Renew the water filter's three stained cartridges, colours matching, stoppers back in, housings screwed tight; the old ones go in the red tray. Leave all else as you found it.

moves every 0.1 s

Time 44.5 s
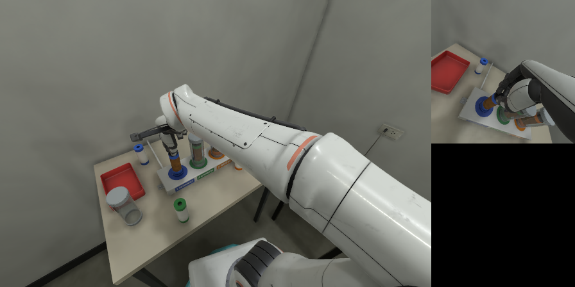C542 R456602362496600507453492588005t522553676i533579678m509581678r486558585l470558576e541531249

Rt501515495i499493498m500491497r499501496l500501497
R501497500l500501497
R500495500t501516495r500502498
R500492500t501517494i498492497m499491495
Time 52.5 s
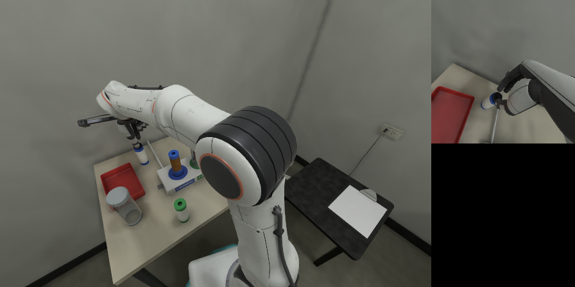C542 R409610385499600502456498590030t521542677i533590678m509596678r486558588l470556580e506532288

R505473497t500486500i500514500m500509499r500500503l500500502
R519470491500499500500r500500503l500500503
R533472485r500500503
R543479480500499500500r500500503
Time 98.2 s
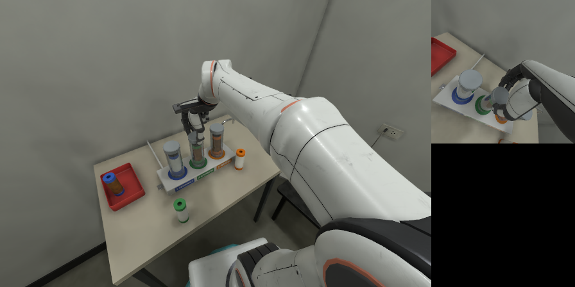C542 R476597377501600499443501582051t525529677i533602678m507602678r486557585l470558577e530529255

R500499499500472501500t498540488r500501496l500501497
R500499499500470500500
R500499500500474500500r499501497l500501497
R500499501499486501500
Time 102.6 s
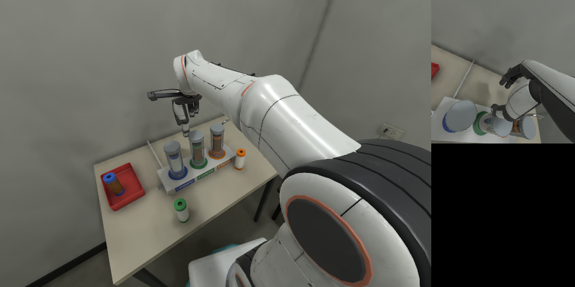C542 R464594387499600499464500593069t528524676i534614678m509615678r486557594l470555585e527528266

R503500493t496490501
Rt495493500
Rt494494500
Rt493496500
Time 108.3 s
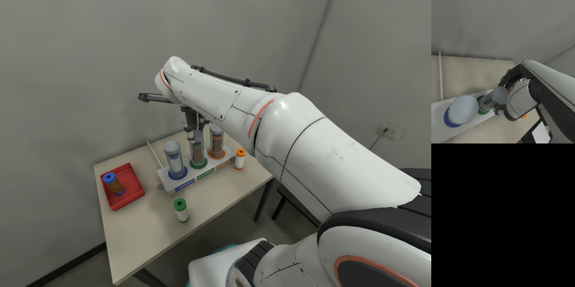C542 R476595377501600499517501598052t521530676i534602678m509603678r486559581l469559573e532529259

R501499499500468502500r500502499l500501499
R501499500500471502500
R501498500500472501500
R501498500500474501500
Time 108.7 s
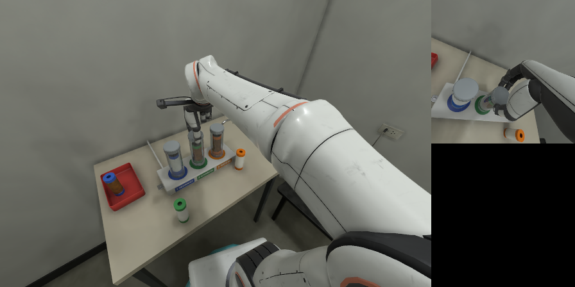C542 R476595377501600499466502594052t521530677i534602678m509603678r486560580l469560572e532529253

R501499500500474501500
R502498500500474501500
R502498501500473501500
R501498501500473502500
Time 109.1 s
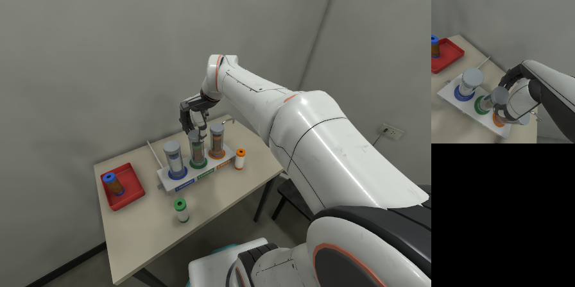C542 R477595377501600500432501573052t521530677i534602678m509603678r486560580l469560572e529529256

R501499500499472501500
R501498500499469501500
R501498501499466501500
R501498501499464501500
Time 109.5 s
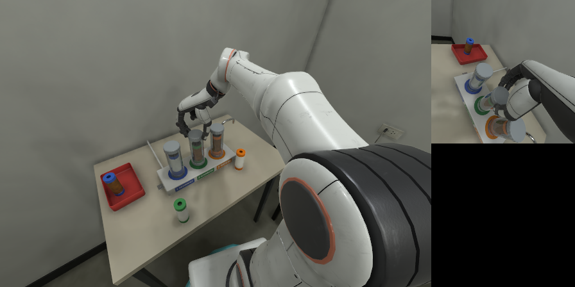C542 R477595377501600500406501533052t521530677i534602678m509603678r486560580l469560572e526528267

R501499500499462500500
R501499500499461500500
R500499500498461500500
R500499500498468500500
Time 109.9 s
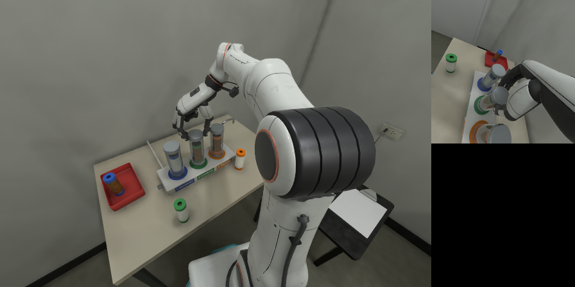C542 R477595377501600501403501476052t521530677i534602678m509603678r486560580l469560572e523529285

R500499500498479500500
R501496500498489500500
R501495500
R501495499
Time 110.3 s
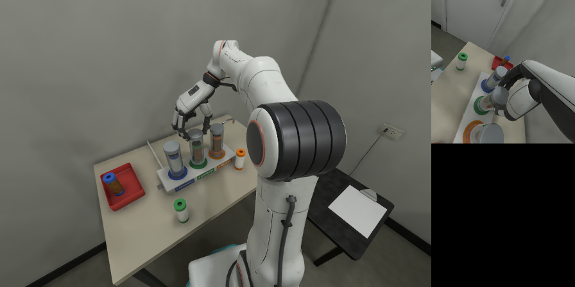C542 R477594377500600500407500462052t521530677i534602678m509603678r486560580l469560572e522531293

hold
Rt504540488m499480493r499501499
R501498499
hold
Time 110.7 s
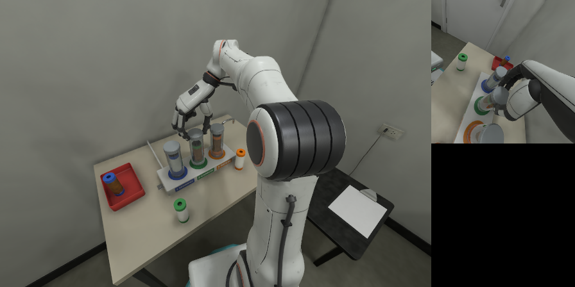C542 R477593377501600499407500463051t521530676i534602678m508603678r485561579l469560572e522531293

R501495499
R501490500
R501480500500501500500
R501470499500503500500
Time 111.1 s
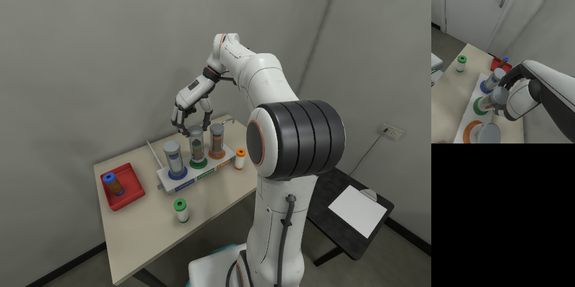C542 R477588377501600499407500464051t522530676i534602678m508603678r485561579l469560572e522531293

R501459499500506500500
R501451499500508500500
R500446499500509500500
R502448498500510500500
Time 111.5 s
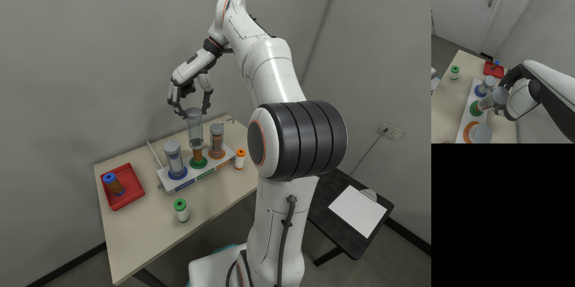C542 R477569377501600499404500474051t522530676i534602678m508603678r485561579l469560572e522531293

R514457494500510500500
R530467488500510500500
R544482486500510500500
R551493488500510500500
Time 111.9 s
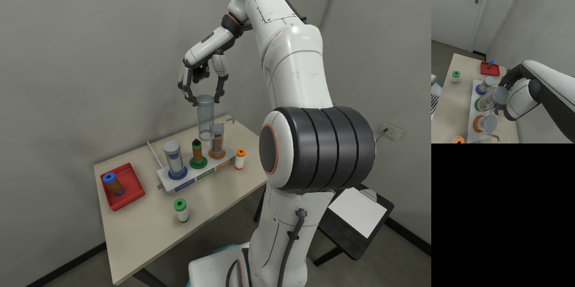C542 R488555373500600500401500489051t522530676i534602678m508603678r485561579l469560572e525530287

R553503494500510499500
R552508500500509499500
R552512506499509499500
R550515512499510499500
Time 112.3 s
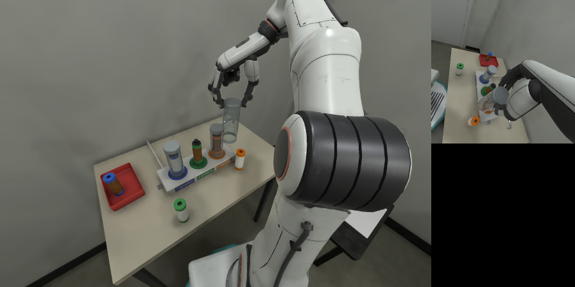C542 R511558373499600500400499504051t522530676i534602678m508603678r485561579l469560572e528529282

R546517519499510498500
R543520524500509498500
R539523529500509499500
R535525532500510499500
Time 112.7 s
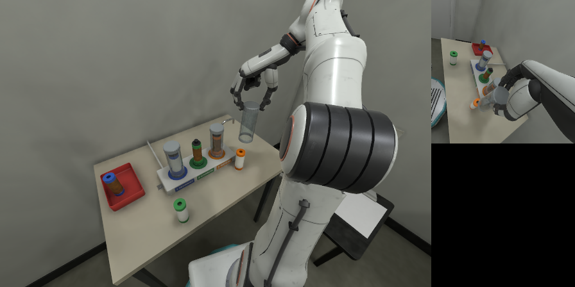C542 R531568385499600499402500521051t522530676i534602678m508603678r485561579l469560572e532530289

R529528534501510499500
R525532535501510499500
R519535533501509499500
R515540531501509499500
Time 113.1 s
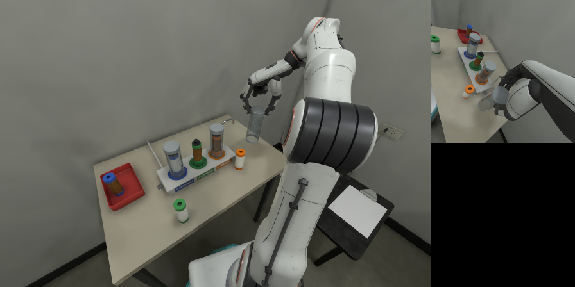C542 R541582399499600498406500535051t522530676i534602678m508603678r485561579l469560572e537534298

R510542526502510499500
R507543520502509499500
R504537511502507499500
R501530505502506499500
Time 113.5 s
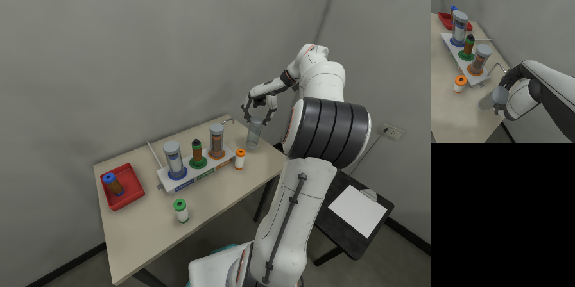C542 R544599407500600498411501546051t522530676i534602678m508603678r485561579l469560572e538535302

R500521502502505499500
R499515500
R499510500501501500500
R500507499
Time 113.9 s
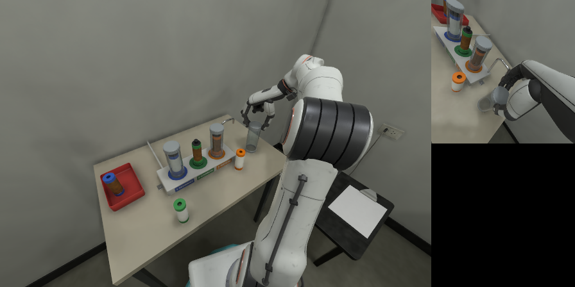C542 R544606408500600499413501550051t522530676i534602678m508603678r485561579l469560572e538535301

R500504499
R500503499
hold
R500501499
hold
Rt502539488i497479495m500481494
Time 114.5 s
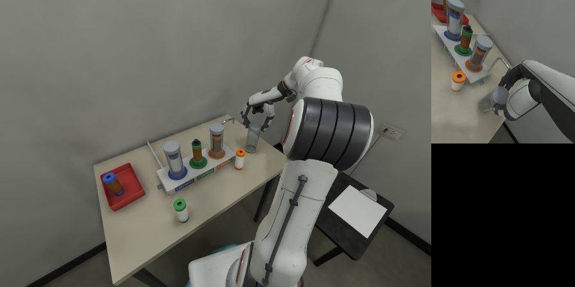C542 R544607407500600499413501550052t522530676i533602678m508603678r485561579l469560572e538535301

R500502499t502534491i497482496m500484495
R500501499t501514497i499492498m500493498
R501499500t500499500i501500500m499500500
R501499500t500499500i500501500m500501500
Rt500499500i500502500m500502500
Rt500499500i500502500m500502500
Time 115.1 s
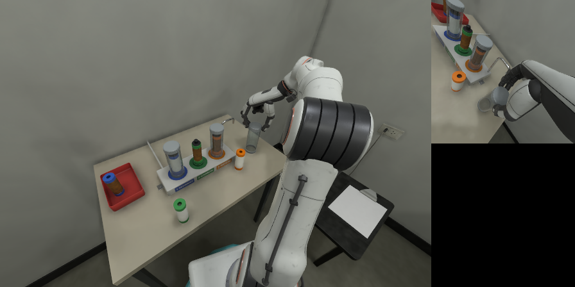C542 R544606408500600499413501549056t522527677i534604678m508605678r485561579l469560572e538535301

Rt500496500i500504500m500504500r500500501l500500501
R500499499t500491500i500509500m501509500r500499502l500500504
Rt500493500m501507500r500497508l501497507
Rt500497500i500504500r500498506l502496508
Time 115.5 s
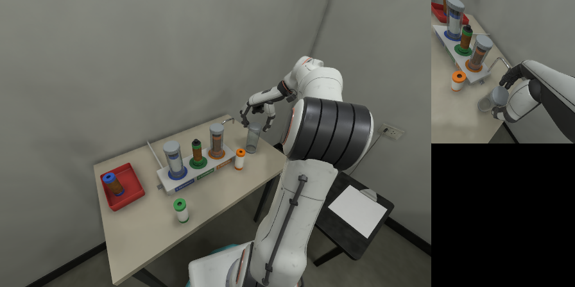C542 R544607408500600499413501549072t522519677i534613678m509613678r485559583l468559576e538535301

Rr501496506l501497506
Rr501498505l500500502
Rl501500503
Rr500500503l501500502
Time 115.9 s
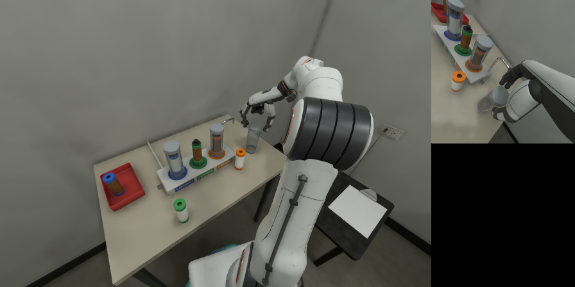C542 R544606408500600499413501549073t522519677i534613678m509614678r487556591l469556582e538535301

Rr499501502
R499499499r499501502l500499501
hold
R499499498
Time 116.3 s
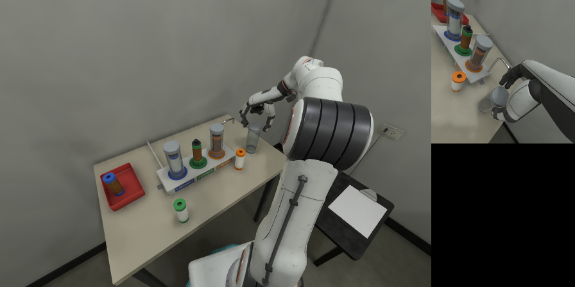C542 R544606408500600499413501549073t522519677i534613678m509614678r486557593l469555584e538535301

hold
hold
hold
R500485499503502504500t500505500i500495500m500495500
R498470497505504507500t500510500i500490500m500489500
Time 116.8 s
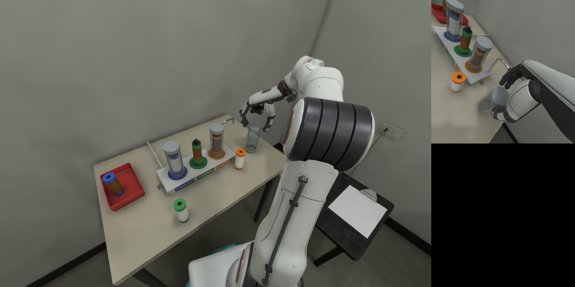C542 R543606407500600499413500550072t522520677i534613678m509613678r486557593l469555584e538534299

R486463490503506505500t500512500i500488500m500487500
R470466485501508502500t500511500i500488500m500487500
R458474480500510500500t500510500i500488500m500487500
R454482477500510500500t499509500i500488500m500487500
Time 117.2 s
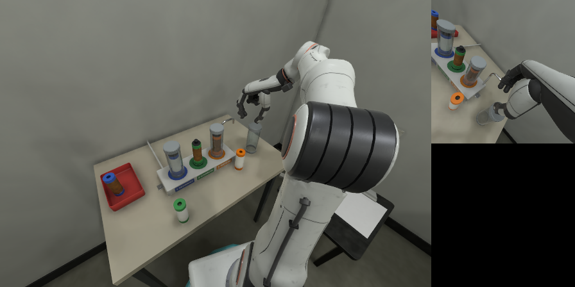C542 R532591402494600504420493560039t522535677i534596678m509595678r486557593l469555584e532530287

R451487476500510500500t499510500i500488500m500493500
R451491476500510500500t500510500i500494500m500494500
R451494476500510500500t500502499i499498499m500497499
R451495476501509501500t501513496i498492498m500490497r500501498l501501498
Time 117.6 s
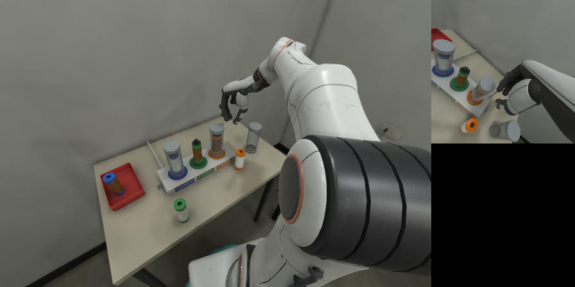C542 R511587392495600504431494572019t521545677i534586678m509585678r486557593l469555584e525528268

R450496476501509501500t500503500i500498500m500499500r500500501l501500500
R451499476500510501500t501509498i500497499m500496498r500500499l501500499
R453503477500510501500t499494502i501503501m500504501r500500501l500500501
R455507478500509501500t500499500i500500501m500501500
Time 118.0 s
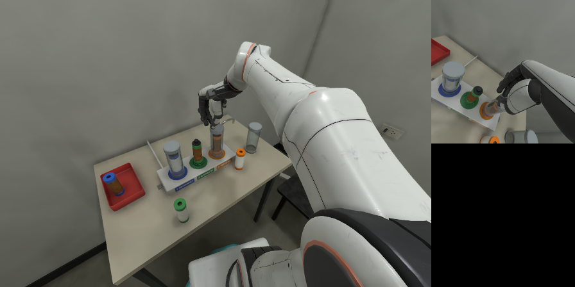C542 R492586383496600505441493580007t522553675i533581677m509581676r486557593l470555584e527529253

R465511483500507501500t501510497i499495498m500496498r500501497l500501498
R474514488500506501500t500502500i500499500m500499500r500500501l501500500
R486515493500504501500t499496502i501503501m500503502r500500501
R493513496500503501500l500499502
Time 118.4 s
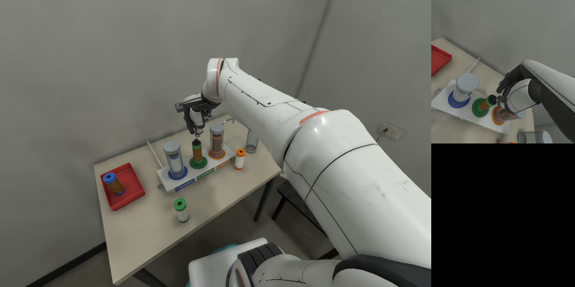C542 R478593377497600506450493586008t522553675i534582678m509582677r486557593l470556584e532530249

R498510499l500500501
R500508500500501500500i500501500
R501506500
R501503500
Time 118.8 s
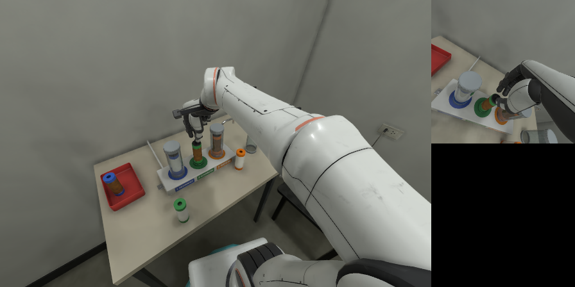C542 R477596376496600506452493587014t521549677i534584678m509584678r486557594l470556585e532530249

R501501500
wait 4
R501500500
hold
hold
hold
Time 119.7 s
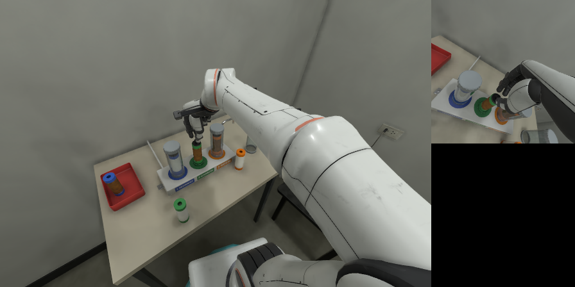C542 R477597376496600506452493587014t521549677i534584678m509584678r486557594l470556585e532530249

R501505500
R501510500
R501511500
R501508500
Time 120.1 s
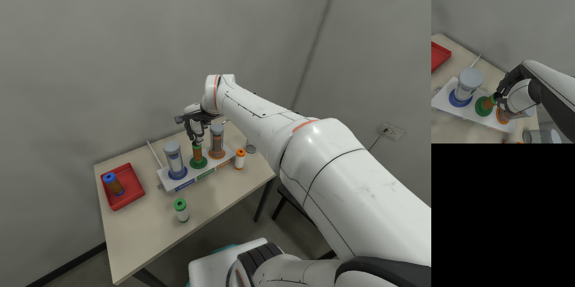C542 R477601376496600506452493587014t521549677i534584678m509584678r486557594l470556585e532530249

R501505500
R500504500
hold
Rm500501500
hold
Rt501500500
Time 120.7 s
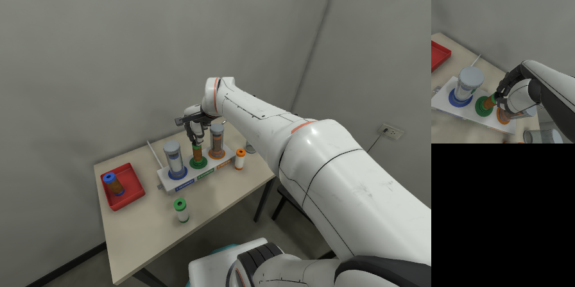C542 R477602377496600506452493587014t521549677i534584678m509584677r486557594l470556585e532530249

Rt501503500i500497500m500498501
R501500499t500505500i500495500m500496501
R501499499t500506500i500494500
Rt500501500i500499500m500498500
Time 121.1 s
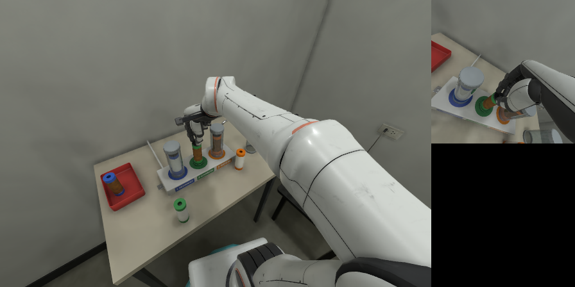C542 R477601376496600506452493587008t521551677i534581679m509581679r486557594l470556585e532530249

R500500500t501509497i498495498m500496498r500500499l500500499
Rt502518493i497491496m499491495r500500496l501500496
Rt503526490i497487495m499488494l501501496
Rt503524491r500500496l501501496
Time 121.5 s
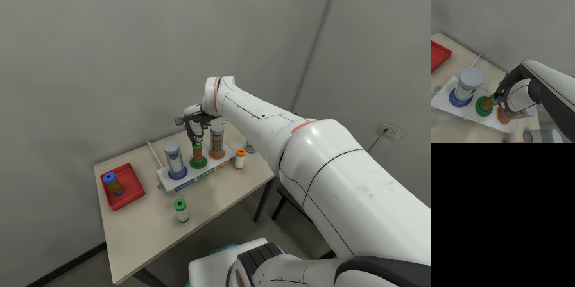C542 R477602376496600506452493587005t521553676i533580678m508580677r486557590l470556581e532530249

R501499500r500500496l501501496
Rr500501496
Rr500501496l500501497
Rr500501496l500501497
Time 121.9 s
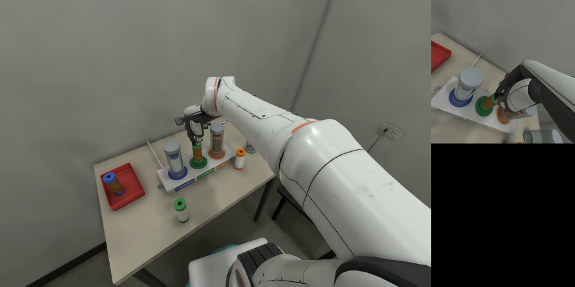C542 R477602376496600506452493587005t521553676i534580678m508579677r486558585l470558577e532530249

hold
Rr499501496l500501497
R501497500
R501495500
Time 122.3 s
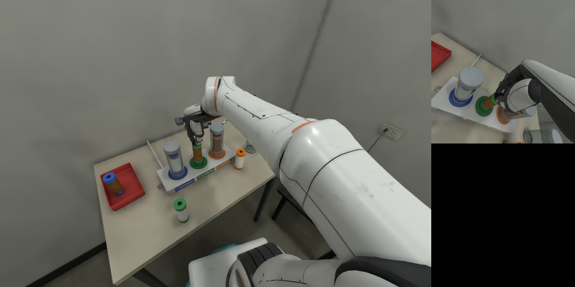C542 R477601376496600506452493587005t521554676i534580678m508579677r486559581l469559573e532530249

R500492500t502523491r500502499l500501499
R500489500
R501487499
R501486499
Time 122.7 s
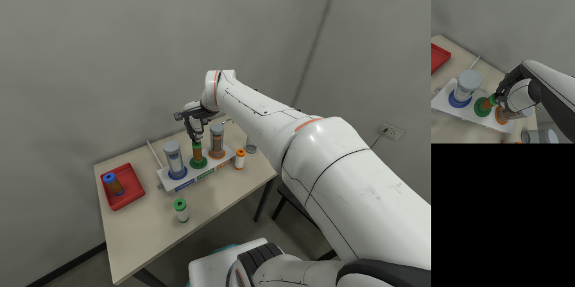C542 R477597376496600506452493587005t521554676i534580678m508579677r486560580l469560573e532530248

R500491500
R500496500
hold
hold
hold
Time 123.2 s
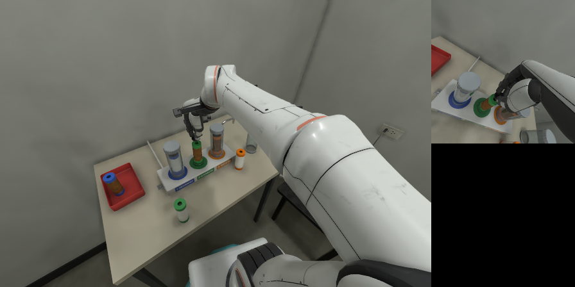C542 R477595376496600506452493587005t521554676i534580678m508579677r486560580l469560572e532530248

R499489499500504500500
R497477496500509500500
R491470489500513500500
R484471481500516500500
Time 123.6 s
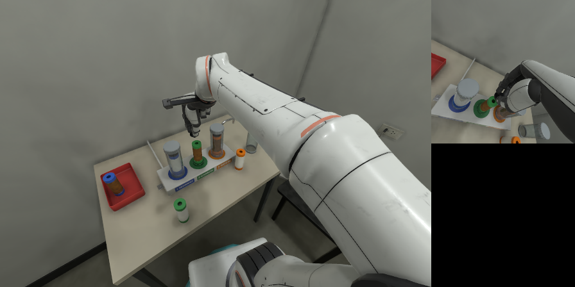C542 R475587374497600506463493593005t521554676i534580678m508579677r486560580l469560572e535531247

R480478472500517499500
R479488465500517499500
R480496461500517500500
R483503459500516500500
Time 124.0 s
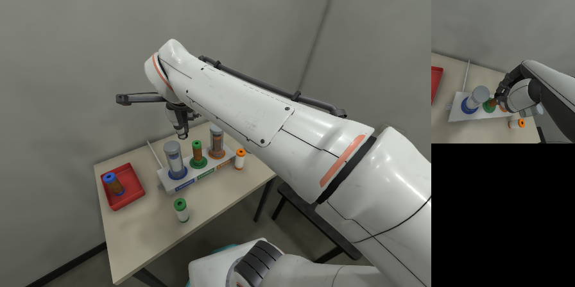C542 R467581360498600508489492599004t521554676i534580678m508579677r486560580l469560572e545533247

R486508458499517499500
R490511457498517499500
R494513458498516499500
R498515458498516499500
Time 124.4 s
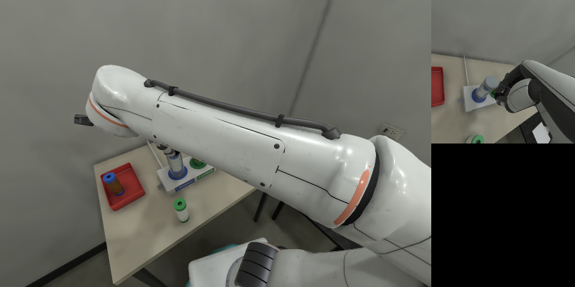C542 R462585342500600509514491599004t521554676i534580678m508579677r486560580l469560572e553533254

R501517458498517499500
R504520459498517499500
R507522462497516499500
R509524466497516499500
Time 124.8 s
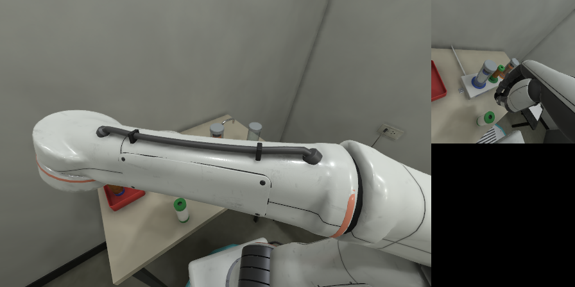C542 R464592325502600509539491592004t521554676i534580678m508579677r486560580l469560572e555533262

R509524474497514499500
R507522484497510499500
R505518491498507499500
R503514495498505499500
